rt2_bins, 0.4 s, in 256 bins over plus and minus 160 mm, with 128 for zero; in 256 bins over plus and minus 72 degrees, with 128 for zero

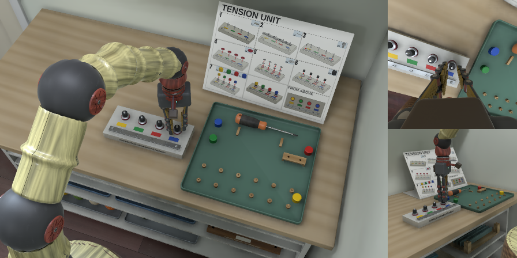R 594 114 68, -1 0 -100, 63 -77 -1, 26. Camera 35 -401 1153, 44 35 -83, 60 -80 -3

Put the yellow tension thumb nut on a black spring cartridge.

0 131 80 145 128 128 140 193
